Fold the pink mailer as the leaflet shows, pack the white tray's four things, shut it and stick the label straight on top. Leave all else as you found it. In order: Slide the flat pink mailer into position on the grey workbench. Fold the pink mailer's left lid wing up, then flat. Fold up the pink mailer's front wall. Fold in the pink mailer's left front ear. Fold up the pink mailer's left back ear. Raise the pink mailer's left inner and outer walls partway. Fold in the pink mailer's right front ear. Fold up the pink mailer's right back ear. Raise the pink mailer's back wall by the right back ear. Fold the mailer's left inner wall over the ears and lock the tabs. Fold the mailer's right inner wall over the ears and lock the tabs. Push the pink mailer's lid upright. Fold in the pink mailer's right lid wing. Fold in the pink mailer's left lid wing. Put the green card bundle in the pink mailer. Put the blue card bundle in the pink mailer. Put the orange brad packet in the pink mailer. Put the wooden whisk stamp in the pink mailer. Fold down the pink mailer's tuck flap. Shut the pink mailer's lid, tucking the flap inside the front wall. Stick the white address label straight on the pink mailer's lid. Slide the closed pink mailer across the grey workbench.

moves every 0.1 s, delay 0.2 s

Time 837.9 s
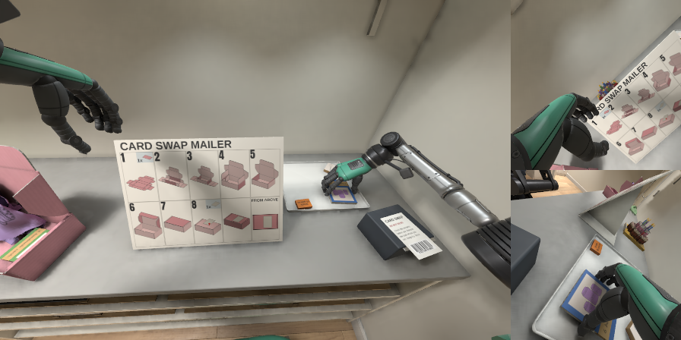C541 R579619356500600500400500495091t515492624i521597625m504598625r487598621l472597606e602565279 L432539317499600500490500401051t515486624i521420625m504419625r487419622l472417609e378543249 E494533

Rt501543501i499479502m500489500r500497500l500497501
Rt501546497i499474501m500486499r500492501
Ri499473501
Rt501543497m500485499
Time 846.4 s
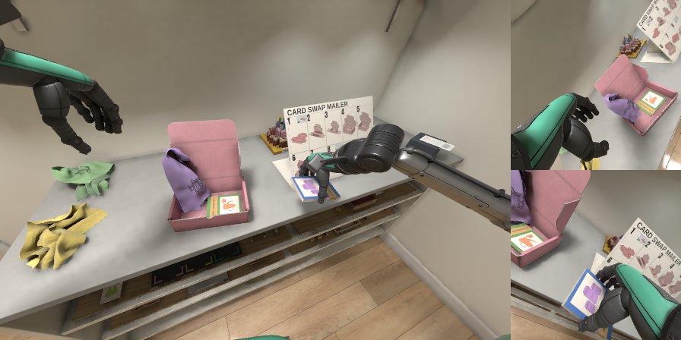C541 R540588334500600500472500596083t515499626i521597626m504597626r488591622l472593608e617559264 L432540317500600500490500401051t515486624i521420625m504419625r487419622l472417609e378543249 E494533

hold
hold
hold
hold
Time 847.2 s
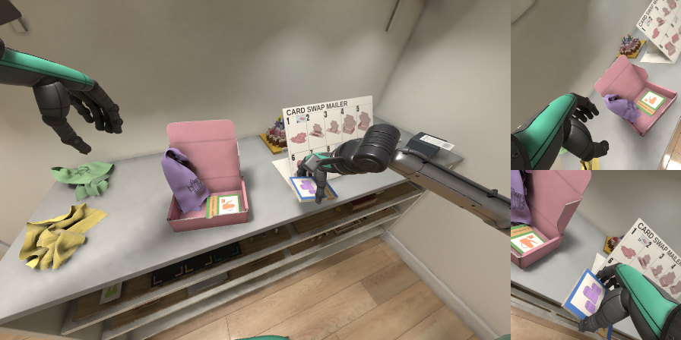C541 R535588334500600500472500596083t515499626i521597626m504597626r488591622l472593608e613562268 L432540317499600500490500401051t515486624i521420625m504419625r487419622l472417609e378543249 E494533

R443501496
R442501495
R442501495500501500500
R442501494t502540498i499472501m499485499e450507527
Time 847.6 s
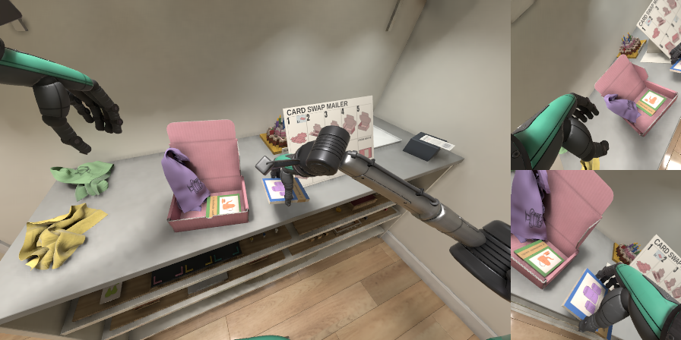C541 R512589332500600500473500596083t515499626i521597626m504597626r488591622l472593608e595571282 L432540317499600500490500401051t515486624i521420625m504419625r487419622l472417609e378543249 E494533

R442501494
R443501495501501500500
R444502495
R446503498
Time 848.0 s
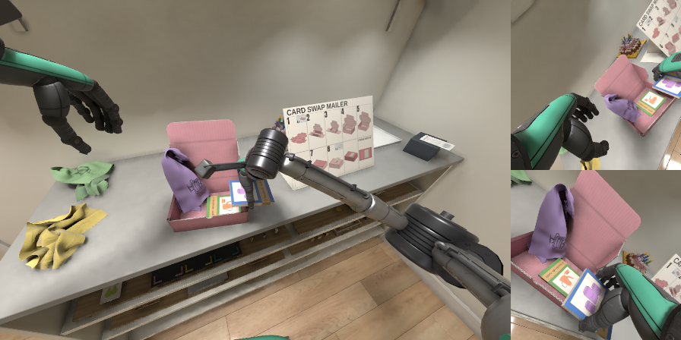C541 R488590330500600500475500597083t515499626i521597626m504597626r487591622l472593608e573574292 L432540317499600500490500401051t515486624i521420625m504419625r487419622l472417609e378543249 E494533

R459509508
R474517520500500501500
R488524525e493500500
R496528522
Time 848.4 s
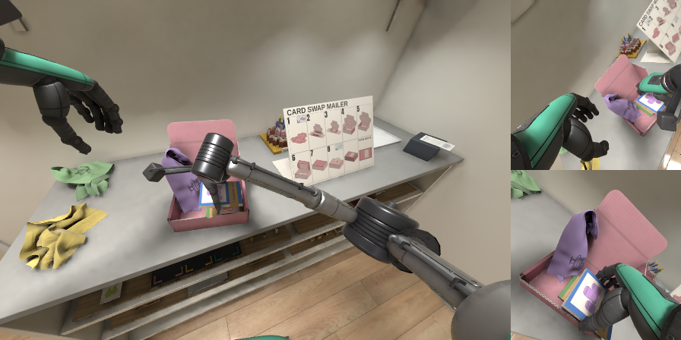C541 R471593333501600500475500597083t515499626i521597626m504597626r487591622l472593608e557573294 L432540317499600500490500401051t515486624i521420625m504419625r487419622l472417609e378543249 E494533

R501530515
R503532507
R503530503
R502525502
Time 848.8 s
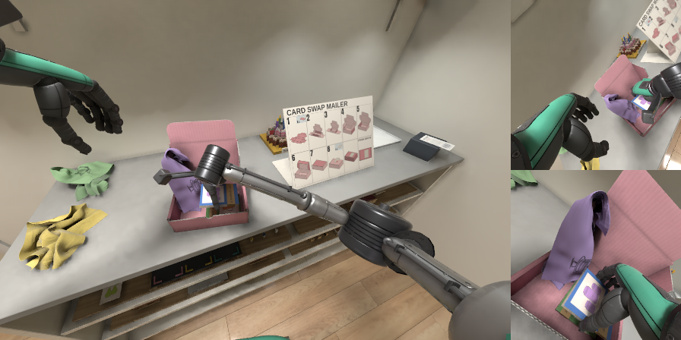C541 R469606339500600500475500597083t515499626i521597626m504597626r487591622l472593608e557576293 L432540317499600500490500401051t515486624i521420625m504419625r487419622l472417609e378543249 E494533

R501520501
R501516500
R500510500
hold
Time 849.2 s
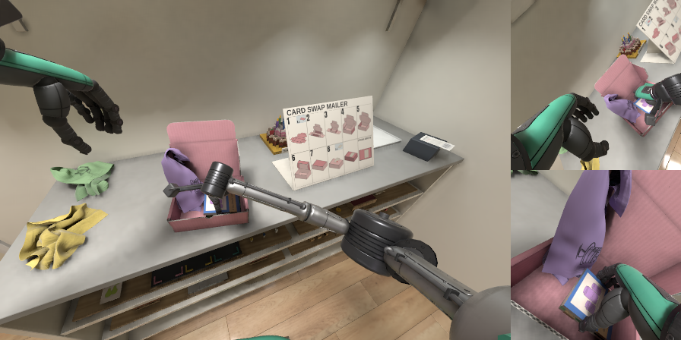C541 R469615339500600500475500597083t515499626i521597626m504597626r487591621l472593608e557579291 L432540317499600500490500401051t515486624i521420625m504419625r487419622l472417609e378543249 E494533

hold
hold
R501501500t501520502i500486502m500492500l500501500
R501500500t499500500i500500501m500500501r500500501l500501500
Rt500499500i500501500m500501500r500501500
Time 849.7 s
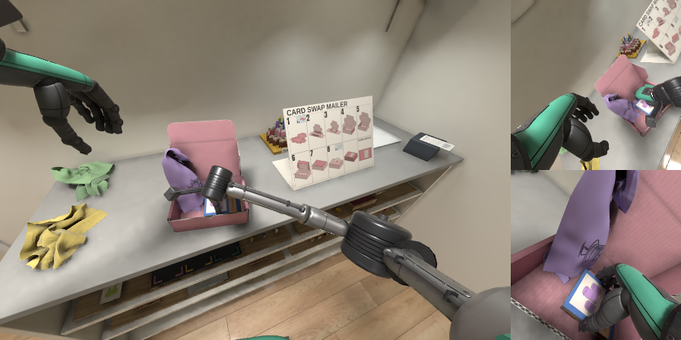C541 R469615340501600501475499597083t515498626i521597626m504597626r487591621l472593608e557579291 L432540317499600500490500401051t515486624i521420625m504419625r487419622l472417609e378543249 E494533

Rt500499500i500501500m500501500r500502500l500501500
Rt500499500i500501500m500502500r500503500l500503499
Rt500499500i500503499m500503500r500504500l500503499
R501498500t500498500i500505499m500503500r500504500l500503499
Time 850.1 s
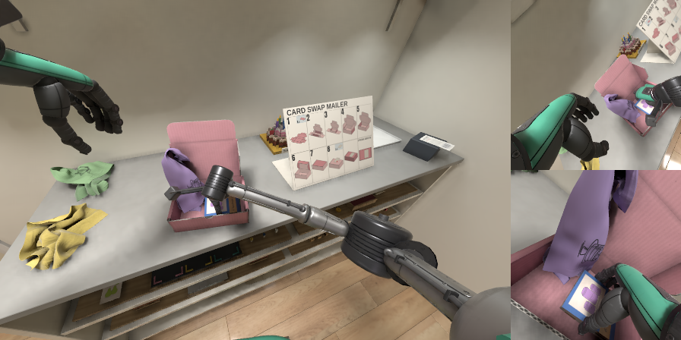C541 R470616339500600500475500597088t515495625i521599626m504599626r488593621l472594607e557579290 L432540317499600500490500401051t515486624i521420625m504419625r487419622l472417609e378543249 E494533

R500490500i500503499
R500481500t500498499i500502499m500503499r500506500l500505497
R500475499t500497499m500503499r500507500l500507496e499490508
R500473498t500496499i500504499r500506500
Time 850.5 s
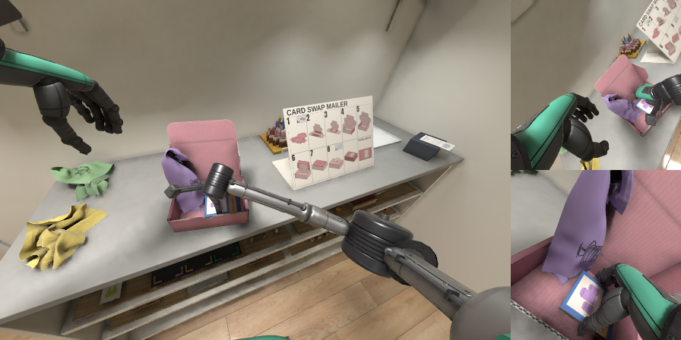C541 R470612340500600500475500597092t515494625i521601626m504602626r487598621l472597606e557578291 L432540317499600500490500401051t515486624i521420625m504419625r487419622l472417609e378543249 E494533

R502468497r500504500
R505465492m500501500
R513467480t500499500l499504498
R521474468
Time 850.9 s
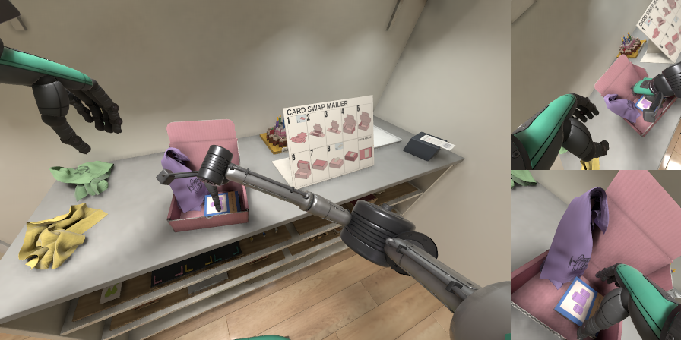C541 R471599338500600500475500597096t515490624i521603625m504604625r487605621l473600605e558574294 L432539317500600500490500401051t515486624i521420625m504419625r487419622l472417609e378543249 E494533

R530480466
R538484473e533500494
R546490488e542497491
R552496502
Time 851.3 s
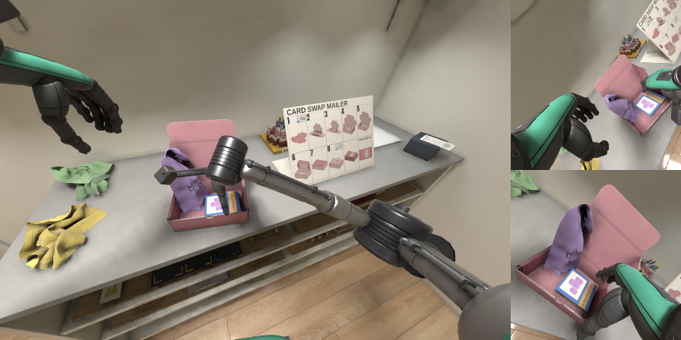C541 R482589326499600501475499597096t515489623i521604625m504605625r487605621l472603603e568574293 L432539317500600500490500401051t515486624i521420625m504419625r487419622l472417609e378543249 E494533

R555500509499499499500
R556500511
R555500511
R554499511500499500500
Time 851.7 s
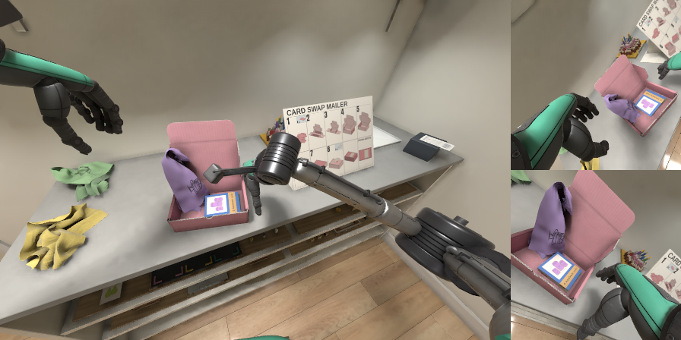C541 R504589328500600500474500597096t515489623i521604625m504605625r487605621l472604603e588573285 L432540317500600500490500401051t515486624i521420625m504419625r487419622l472417609e378543249 E494533

R554499510
R552499510500499499500e542479470
R545500508
R536499507
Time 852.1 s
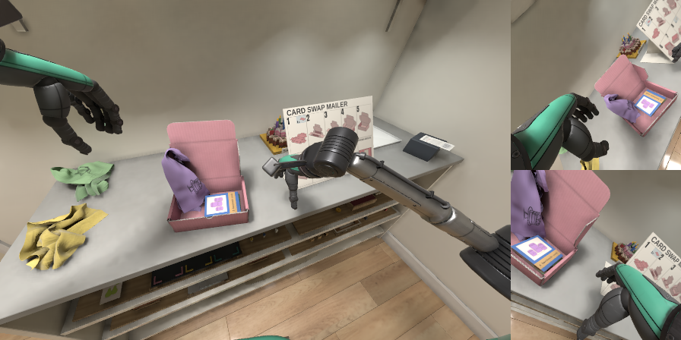C541 R526589333500600500473500596096t515489623i521604625m504605625r487605621l472604603e606567273 L432540317500600500490500401051t515486624i521420625m504419625r487419622l472417609e378543249 E494533

R527500505
R519500504
R510500502500499500500
R504499501
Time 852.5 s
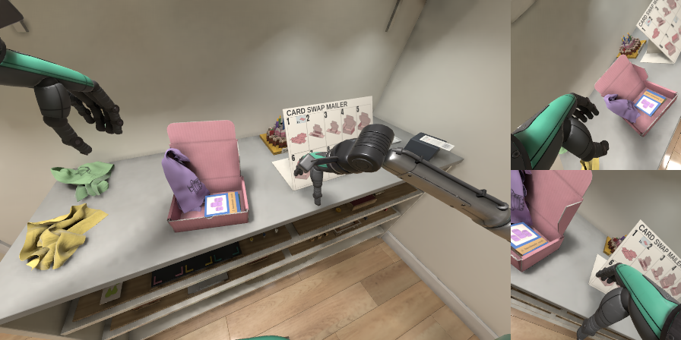C541 R539589336500600500473500596096t515489623i521604625m504605625r487605621l472604603e615561266 L432540317500600500490500401051t515486624i521420625m504419625r487419622l472417609e378543249 E494533

hold
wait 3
R499500500
hold
hold
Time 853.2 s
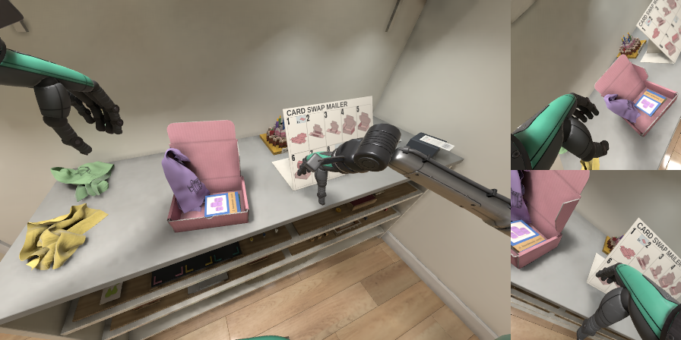C541 R540589336500600500472500596096t515489623i521604625m504605625r487605621l472604603e615560265 L432540317499600500490500401051t515486624i521420625m504419625r487419622l472417609e378543249 E494533

hold
B500499500
B501494501
B503486502
B505478503
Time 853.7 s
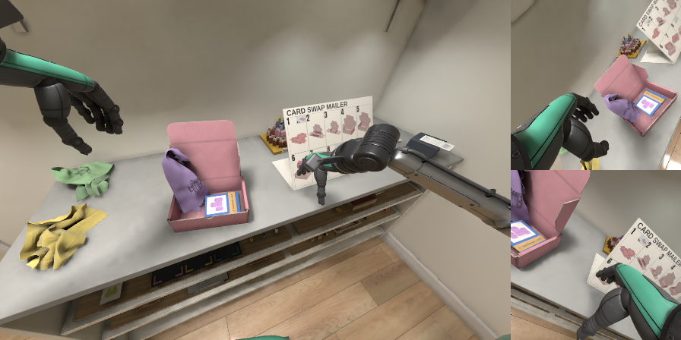C541 R540589336500600501472500596096t515489623i521604625m504605625r487605621l472604603e616560265 L432540317500600500490500401051t515486624i521420625m504419625r487419622l472417609e379543249 E494533

B506471504
B507464505
B509457505
B510451506
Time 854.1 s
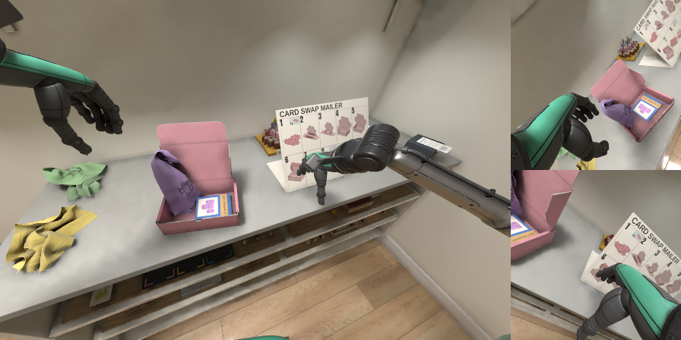C541 R539589336500600500472500596096t515489623i521604625m504605625r487605621l472604603e616560265 L432540317500600500490500401051t515486624i521420625m504419625r487419622l472417609e378543249 E494533

B511445507
B512440508
B514436508
B515433509
